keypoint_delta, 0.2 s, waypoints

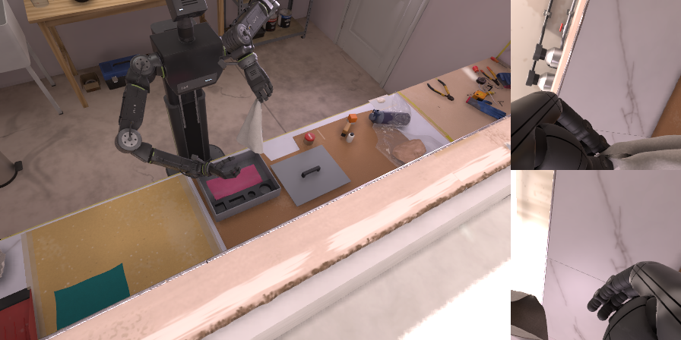R -13 1039 737, 82 -43 38, 42 0 -91, 35, tips 12 15 105, 18 63 105, 3 63 105, -10 64 102, -23 65 92. L 73 705 771, 43 90 7, -29 7 95, 0, tips 12 -32 105, 19 -43 106, 3 -41 106, -11 -38 102, -23 -40 92. Base. Camera 1248, 6 83 56, 100 -7 0

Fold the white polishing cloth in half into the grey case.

R510505505492486499495486491t500500500i500500500m500500500r500500500l500500500 L500500500t502486495i498508497m501504498r500500500l500500500 B500500500
